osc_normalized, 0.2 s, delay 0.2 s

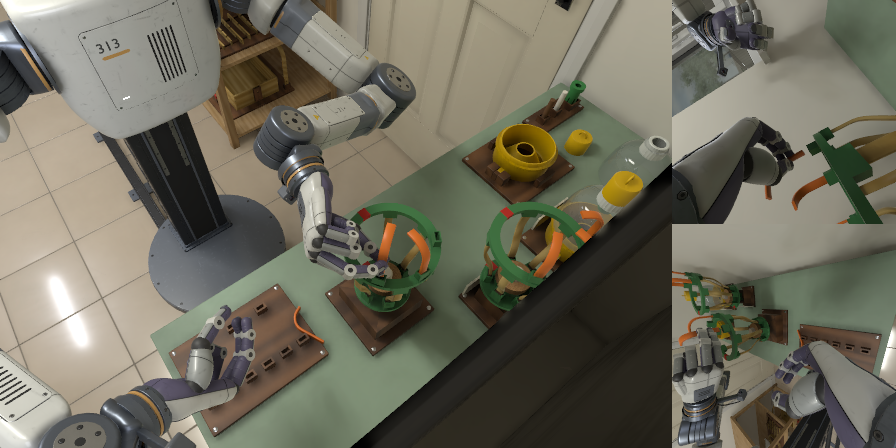R 586 -113 236, -65 76 -3, 40 32 -86, 17, tips 15 31 124, 24 63 125, 6 63 125, -10 40 66, -21 40 59. L 645 80 275, 86 48 -17, -49 87 -2, 0, tips 15 -42 124, 23 -54 125, 6 -54 125, -10 -42 56, -22 -42 51. Base. Camera 836 -132 812, -43 32 -85, 60 80 0

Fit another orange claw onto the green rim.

[0.000, 0.000, 0.000, 0.000, 0.000, 0.000, 0.64, 0.000, 0.000, 0.000, 0.000, 0.000, 0.000, 0.000, 0.000, 0.000, 0.000, 0.000, 0.000, 0.000, 0.000, 0.000, -0.001, 0.000, -0.020, 0.027, 0.006, -0.033, 1.00, -0.007, 0.000, 0.006, 0.000, 0.000, 0.000, 0.000, 0.000, 0.000, 0.000, 0.000, 0.000, 0.000, 0.000, 0.000, 0.000, 0.000, 0.000]
